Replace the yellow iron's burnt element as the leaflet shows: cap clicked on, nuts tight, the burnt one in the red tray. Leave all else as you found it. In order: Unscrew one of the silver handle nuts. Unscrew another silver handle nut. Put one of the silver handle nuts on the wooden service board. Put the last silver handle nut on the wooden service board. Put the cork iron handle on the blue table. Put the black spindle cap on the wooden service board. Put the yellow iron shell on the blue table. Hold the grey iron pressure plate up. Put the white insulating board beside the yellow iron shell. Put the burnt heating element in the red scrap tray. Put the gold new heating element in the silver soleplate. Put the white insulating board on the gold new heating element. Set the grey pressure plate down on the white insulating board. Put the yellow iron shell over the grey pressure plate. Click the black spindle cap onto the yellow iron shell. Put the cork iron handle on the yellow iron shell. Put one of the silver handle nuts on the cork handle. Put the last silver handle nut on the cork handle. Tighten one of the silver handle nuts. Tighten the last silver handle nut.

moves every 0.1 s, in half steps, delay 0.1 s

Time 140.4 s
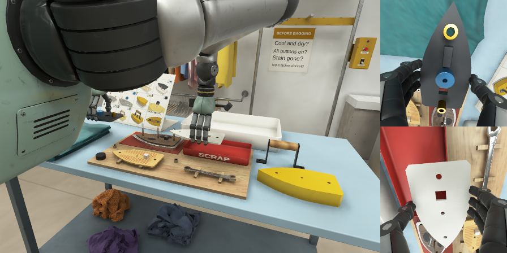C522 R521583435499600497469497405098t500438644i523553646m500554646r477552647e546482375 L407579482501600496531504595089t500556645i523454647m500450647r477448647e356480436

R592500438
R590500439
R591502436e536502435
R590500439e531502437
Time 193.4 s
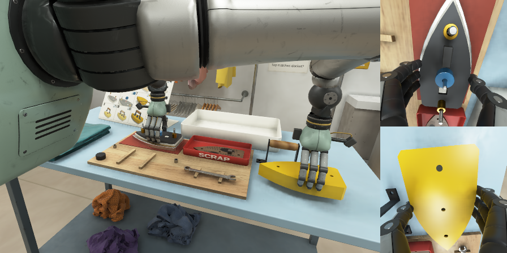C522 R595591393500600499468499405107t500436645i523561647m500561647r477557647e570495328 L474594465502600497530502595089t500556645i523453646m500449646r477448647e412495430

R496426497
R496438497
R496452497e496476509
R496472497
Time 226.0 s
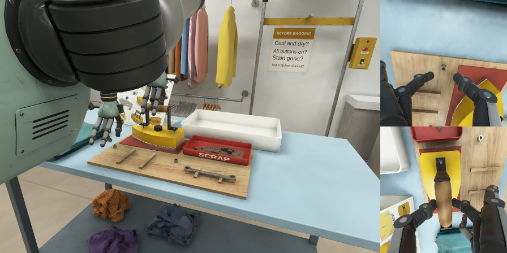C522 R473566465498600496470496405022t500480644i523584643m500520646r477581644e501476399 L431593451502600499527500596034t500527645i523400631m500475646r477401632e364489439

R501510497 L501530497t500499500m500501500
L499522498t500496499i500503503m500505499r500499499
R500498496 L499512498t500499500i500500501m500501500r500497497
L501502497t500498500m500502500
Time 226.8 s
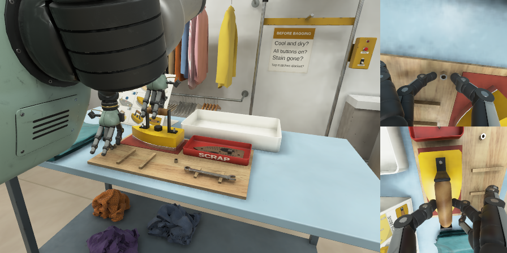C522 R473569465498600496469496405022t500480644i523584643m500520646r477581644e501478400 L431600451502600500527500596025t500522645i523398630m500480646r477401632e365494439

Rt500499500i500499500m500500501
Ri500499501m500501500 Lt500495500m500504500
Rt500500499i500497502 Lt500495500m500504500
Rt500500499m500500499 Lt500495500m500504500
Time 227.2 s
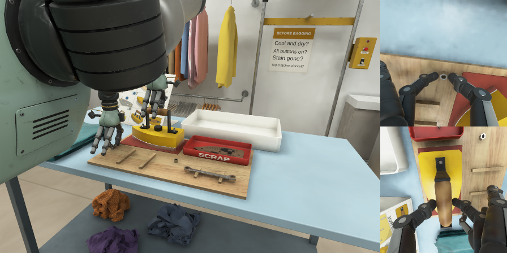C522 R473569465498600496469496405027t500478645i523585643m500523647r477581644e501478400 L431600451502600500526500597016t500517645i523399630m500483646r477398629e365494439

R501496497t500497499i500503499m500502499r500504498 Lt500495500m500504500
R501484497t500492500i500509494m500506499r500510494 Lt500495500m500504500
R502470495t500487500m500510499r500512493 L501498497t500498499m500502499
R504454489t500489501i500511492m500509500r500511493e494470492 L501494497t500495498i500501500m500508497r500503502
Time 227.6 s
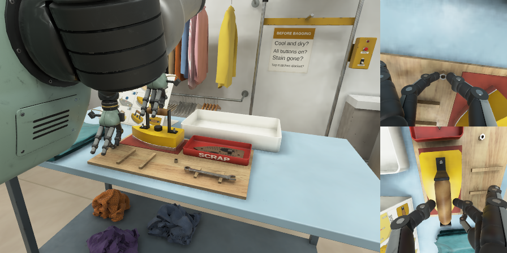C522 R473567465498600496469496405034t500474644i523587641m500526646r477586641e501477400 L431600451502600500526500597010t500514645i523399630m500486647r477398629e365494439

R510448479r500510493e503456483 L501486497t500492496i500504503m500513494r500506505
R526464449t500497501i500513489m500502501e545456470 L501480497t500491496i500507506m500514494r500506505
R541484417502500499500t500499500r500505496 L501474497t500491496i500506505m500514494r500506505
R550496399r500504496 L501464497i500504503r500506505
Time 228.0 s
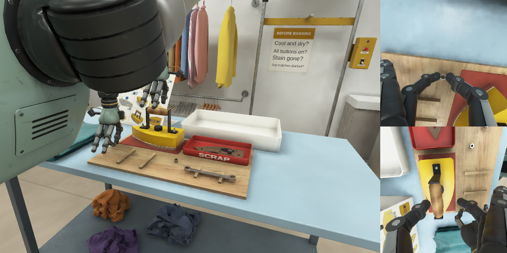C522 R476559458498600497469496405050t500466645i523595635m500533646r477597634e506468395 L431597451502600499526500597008t500513645i523406636m500487646r477403633e365492439

R552500395i500506495r500504496 L501456497i500504503r500507505
R551504393500500500500r500504496 L501458497r500507504e500472496
R548510400501500497500i500503498r500504496 L499466498r500507504
R541538412i500503497r500504496 L499478498i500502501r500507504
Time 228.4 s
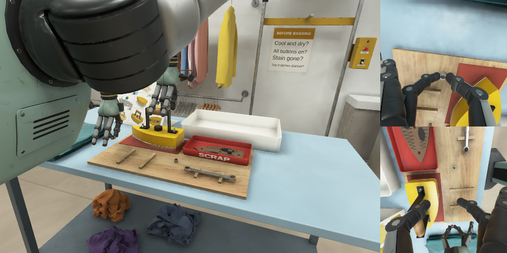C522 R488559437499600499469498405050t500466645i523601631m500533647r477598633e529465382 L431589451502600500526500597008t500513644i523410639m500487646r477411639e364487438

R534566429 Lr500507504
R519588459 Lr500507504
R507594483 Li500502501r500507503
R501586493 Li500504502
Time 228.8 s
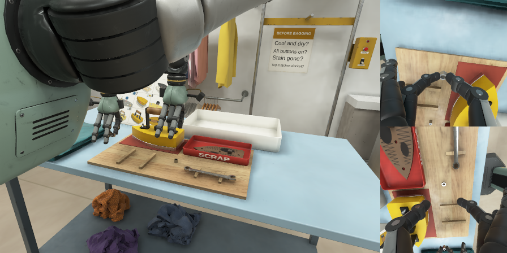C522 R494575424499600499469498405050t500466645i523602629m500533647r477597634e541471376 L431587451502600500526500597008t500513644i523412640m500487646r477418643e363486438

R499568498r500504497
R496550497 Li500504502
R498534496 Li500504502
R501516497r500504496 L499498498
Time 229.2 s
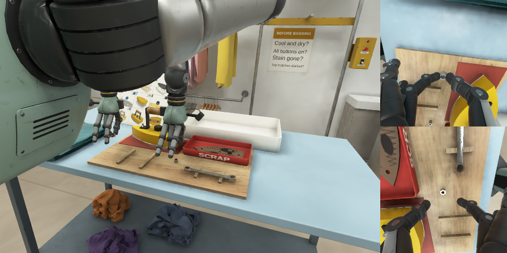C522 R494588424499600498469498405050t500466645i523603629m500533647r477599633e541481380 L431587451502600500526500597008t500513644i523416642m500487646r477422645e363486438

Li500504502
R500498500r500504497
hold
hold
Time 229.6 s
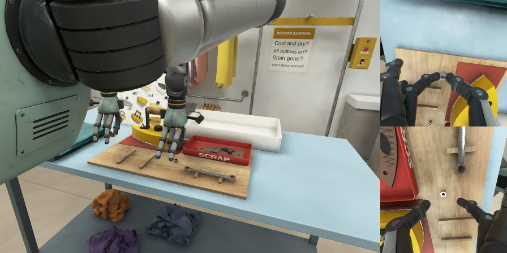C522 R494590424499600498469498405050t500466645i523603629m500533647r477600631e541482380 L431587451502600500526500597008t500513644i523420644m500487646r477422645e363486438

Rr500501499
R497498499
hold
hold
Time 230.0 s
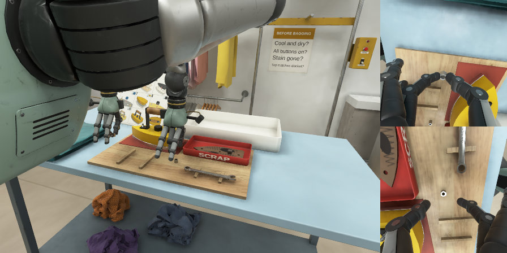C522 R494590424499600498469498405050t500466645i523603629m500533647r477603629e541482380 L431587451502600500526500597008t500513644i523420645m500487646r477422645e363486438

hold
Rt500503500m500496500
Rt500507500m500493500
Rt500510500m500490500
R499502498t500502500m500498499
R499516498t500504499i500498502m500493498r500498502
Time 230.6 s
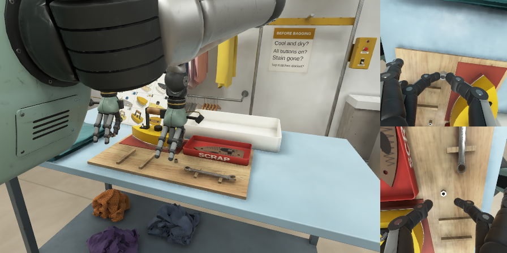C522 R494590424499600498469498405040t500470645i523603629m500528647r477602629e541482380 L431587451502600500526500597008t500513644i523420645m500487646r477422645e363486438

R499532498502502499500t500501500i500500501m500498500r500500499
R499538498t500505500m500496500
R499534498m500497501
R499528498t500504500r500502498
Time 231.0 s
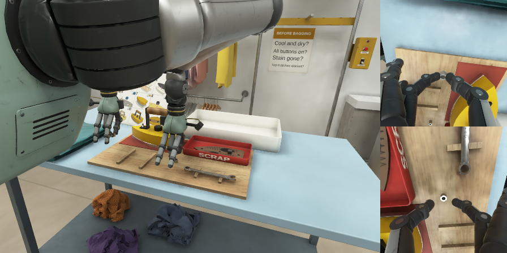C522 R494597424500600499469499405031t500474645i523602630m500523646r477600632e541486382 L431587451502600500526500597008t500513644i523420645m500487646r477422645e363486438

R498520496m500496499
R499510498t500506498i500499501m500490497r500501499
Rt500499500i500501499m500499500r500504497
Rt500503499m500496499r500503497
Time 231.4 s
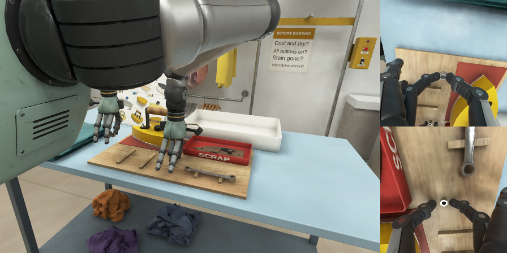C522 R494601425500600499469499405020t500478644i523601631m500516645r477598633e540489383 L431587451502600500526500597008t500513644i523420645m500487646r477422645e363486438

Rt500499501i500502498m500505502
Rm500501501r500504497
Rt500503501m500498501
R499500498
Rt500504500m500495500
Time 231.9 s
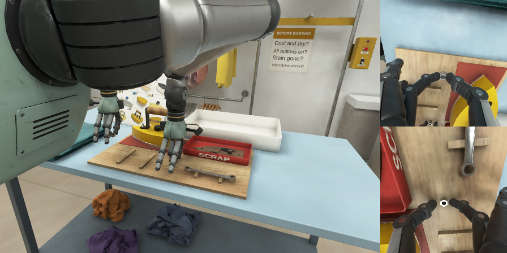C522 R494601424500600499469499405022t500478645i523600631m500518646r477601631e540489383 L431587451502600500526500597008t500513644i523420645m500487646r477422645e363486438

Rt500505500m500495500
Rt500505500m500495500
Rm500495500
Rt500501500m500499500
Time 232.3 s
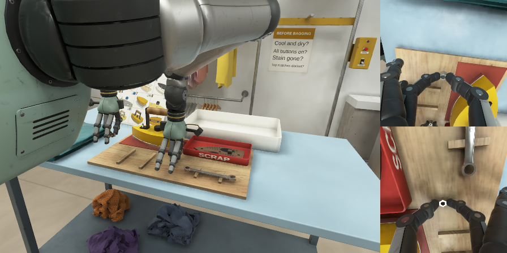C522 R494601424500600499468499405012t500483645i523600631m500512647r477602629e540489383 L431587451502600500526500597008t500513644i523420645m500487646r477422645e363486438

Rt500503498i500501499m500494497r500499501
R500492496t500507497i500498501m500489495r500495504
R500486496t500509496i500495504m500485493r500494505
R499482498i500493505m500487494r500494505
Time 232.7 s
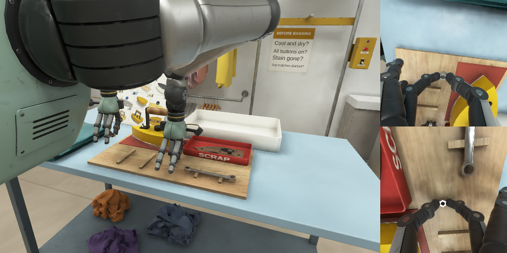C522 R494600424500600499469499405009t500484645i523599632m500511646r477601630e541489383 L431587451502600500526500597008t500513644i523420645m500487646r477422645e363486438

R499478498t500509497i500495504m500487494r500494505
R499466498i500497502r500494505
R499458498i500499500r500493505
R499458498i500499500r500494504
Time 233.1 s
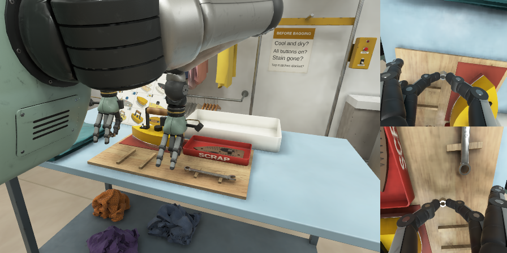C522 R494595424500600499468499405008t500485644i523590639m500510646r477594636e541486381 L431587451502600500526500597008t500513644i523420645m500487646r477422645e363486438

R499464498i500497502
R499480498498500501500i500494504r500496502e496486500
Rr500496502
Ri500498501r500496502
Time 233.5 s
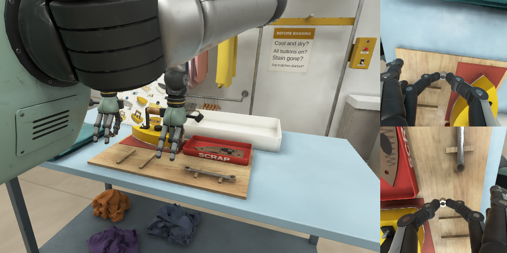C522 R494588424499600499469499405008t500485644i523587641m500511646r477588640e542482380 L431587451502600500526500597008t500513644i523420645m500487646r477422645e363486438

Rr500495503
R498496501500498500500 L502496499500498500500
R497488515500490500500i500499500r500496502 L513488507500488500500
R496478531500480500500 L523478515500476500500
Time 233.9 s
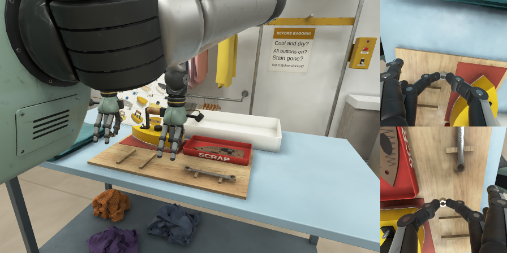C522 R494588424499600498469498405008t500485644i523585642m500511646r477583643e541481380 L431587451502600499525500597008t500513644i523420645m500487646r477422645e364486438

R494470546500472500500i500497501r500499500 L533470521498468501500
R493466553500466500500i500496502r500499500 L539468523497466499500
R493464557500464500500 L539468525497464499500
R491466558500466500500i500496502r500497501 L540468527497466499500e551484494
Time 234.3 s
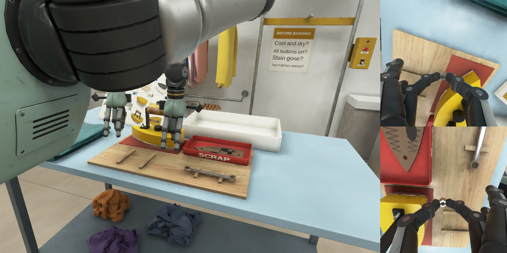C522 R493583434499600498488498401008t500485644i523582643m500511646r477580644e536478384 L438582456502600498504501600008t500513644i523420645m500487646r477422645e370485438

R491468565500468500500 L547470535498468501500e564476490
R493472571500472500500 L552474541500470500500e569488490
R493482566502482499500 L550482542500478500500
R493494557502492499500 L540492540500488500500
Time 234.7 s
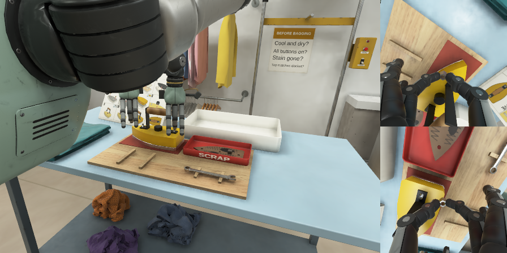C522 R491576448499600497512497401008t500485644i523578645m500511646r477578645e525475390 L448576464503600497480503598008t500513644i523420645m500487646r477422645e381481437

R495498543 L531498531
R495498530502498499500 L522500520
R497498513 L509498509
hold
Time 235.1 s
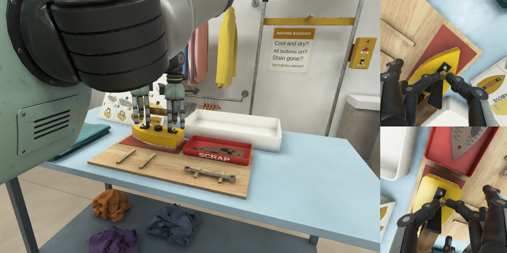C522 R490576459500600498516498401008t500485644i523578645m500511646r477577645e516476394 L455575471503600497474504597008t500513644i523420645m500487646r477422645e392483435

hold
hold
hold
hold
hold
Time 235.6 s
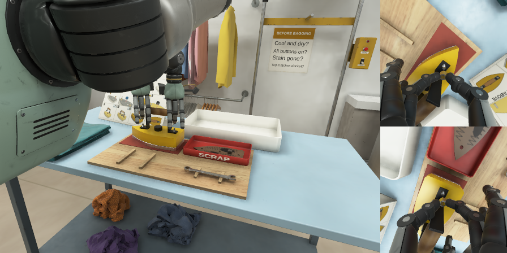C522 R490576459500600498517498401008t500485644i523578645m500511646r477577645e516476395 L456575472503600497474504597008t500513644i523420645m500487646r477422645e393483435

R501500497 L496500497
R501500497498500501500
hold
hold
R498512496 L501512497499500498500
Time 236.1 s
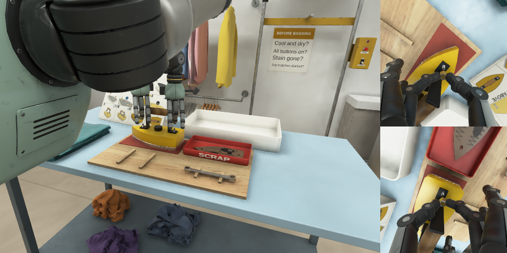C522 R490576459500600497517497401008t500485644i523578645m500511646r477577645e516477395 L455575472503600497474503597008t500513644i523420645m500487646r477422645e392483435

R496524497 L502524499497500499500
R498526496 L500526500
R499518498 L499518498
R498514496 L498514496
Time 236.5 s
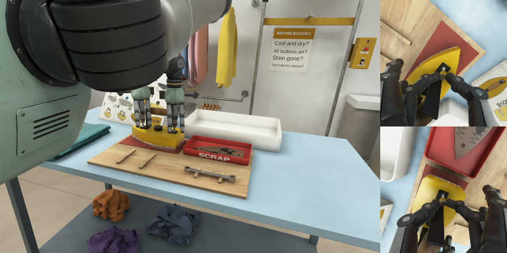C522 R490581459500600497517497401008t500485644i523578645m500511646r477577645e516479396 L456580472503600496474505597008t500513644i523420645m500487646r477422645e393486435

R498510496 L498512496
R499506498
L497502499
hold
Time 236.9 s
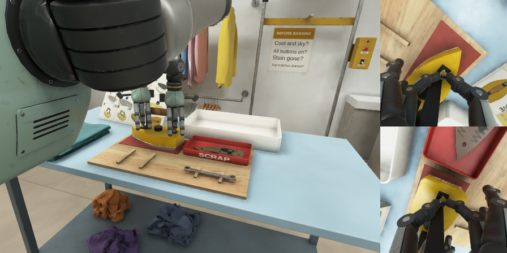C522 R490583459500600497517497401008t500485644i523578645m500511646r477577645e516481396 L456582472503600496474505597008t500513644i523420645m500487646r477422645e393487436

hold
hold
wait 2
R498496496 L500496496
hold
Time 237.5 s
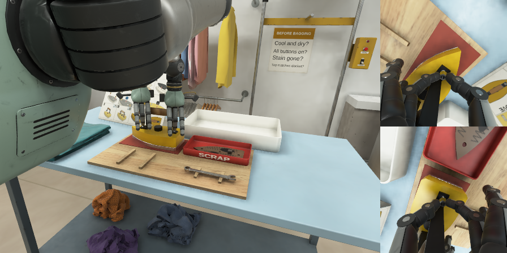C522 R490583459500600497517497401008t500485644i523578645m500511646r477577645e516481396 L456582472503600496474505597008t500513644i523420645m500487646r477422645e393487436

hold
R499498498
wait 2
R499502498 L499502498502500499500
R499504498502500499500 L498504496504500500500
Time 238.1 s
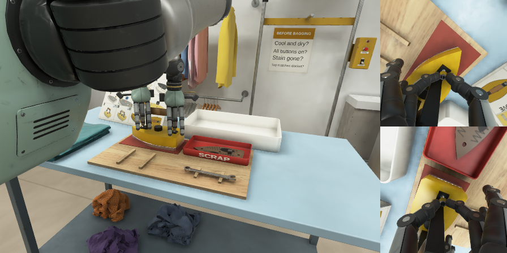C522 R490583459500600497517497401008t500485644i523578645m500511646r477577645e516481396 L456582472503600496474505597008t500513644i523420645m500487646r477422645e393487436

R498506496503500501500 L498504496505500502500
R498504496503506501500 L498504496506506504500
R500502496502532499500 L498502496504532503500
R498500496502560499500 L499500498503560501500
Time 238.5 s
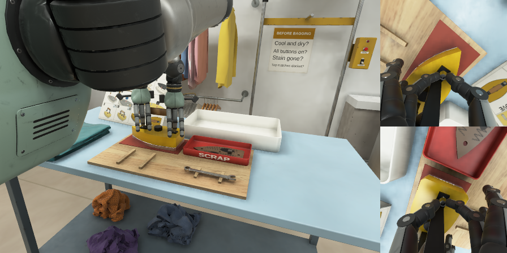C522 R489584459499600499515499401008t500485644i523578645m500511646r477577645e517482396 L456583472502600499476501597008t500513644i523420645m500487646r477422645e393487436

R498500496500580500500e502518504 L499500498502580499500
R499498498500590500500 L498500496500590500500
R499498498500600500500 L496500497500600500500
R500500496500600500500 L497500499502600499500
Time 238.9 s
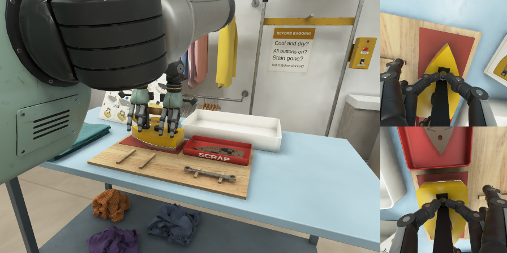C522 R489584459500600499461499408008t500485645i523578645m500510646r477577645e518485396 L456583472502600500530500595008t500513644i523420645m500487646r477422645e395484435

R500498496500564500500 L497498499502564499500
R500498496499524498500 L497498499502524499500e504506500
hold
hold
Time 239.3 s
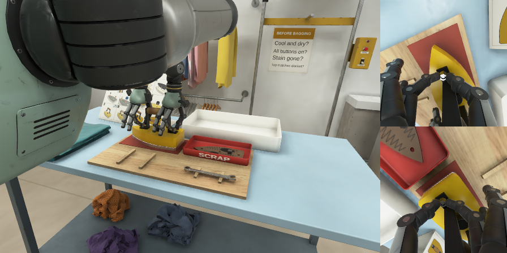C522 R489584459499600499423499437008t500485645i523578645m500510646r477577645e520489396 L456583472502600500571499570008t500513644i523420645m500487646r477422645e395481434

R499498498500484500500t500507497m500491496 L496498497500484500500t500494498i500501500m500511496
R499496498500462500500t500502499m500497499 L498498496500462500500t500498499m500504499
R499496498500430500500t500499500m500501500 L498498496498430501500t500501500i500499500m500499500
R499496498500410500500 L498498496498410501500i500499500
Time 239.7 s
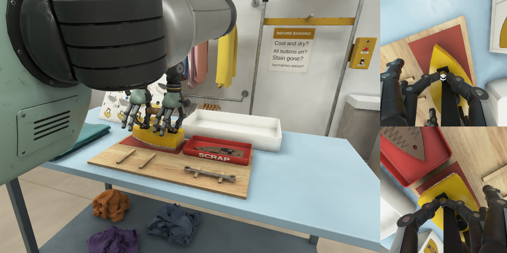C522 R489584459500600499431499428009t500485645i523578645m500511646r477577645e519488396 L456583472502600500562499578009t500513645i523421645m500487646r477422645e395482434

R499498498500438500500t500499500 L498498496500438500500m500499500
R499498498500476500500t500499500m500500499 L498498496500478500500t500500499m500499500
Rt500497500m500501500 L498498496500496500500t500502500i500499499m500498500r500498499
hold
